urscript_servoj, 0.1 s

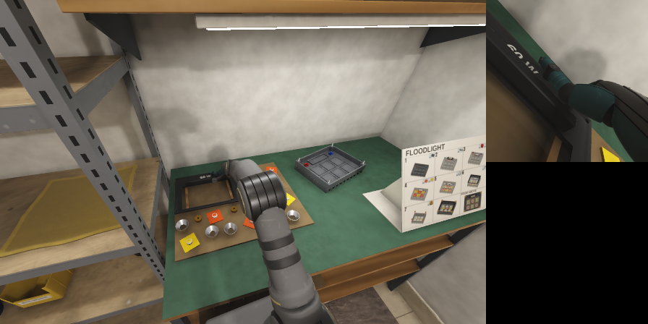R joints -6 42 -8 84 21 6 -16, 673 4 11, 20 -1 -98, 98 -4 20, 16, tips 83 52 62, 18 78 104, 3 83 106. Torso joints 494. Base. Camera 23 132 619, 75 -24 -62, -31 -95 0
servoj([-0.0991, 0.7292, -0.1477, 1.4682, 0.3746, 0.1132, -0.2775])
rq_move(205)
set_thumb([0.083, 0.052, 0.062])
set_index([0.018, 0.078, 0.104])
set_middle([0.003, 0.083, 0.106])
set_torso([0.494])
set_base([0.000, 0.000, 0.0000])

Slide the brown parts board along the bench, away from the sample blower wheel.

servoj([-0.0947, 0.6334, -0.1260, 1.6317, 0.3690, 0.0633, -0.2909])
rq_move(252)
set_thumb([0.083, 0.051, 0.063])
set_index([0.018, 0.070, 0.104])
set_middle([0.003, 0.067, 0.104])
set_base([0.000, 0.000, -0.0001])
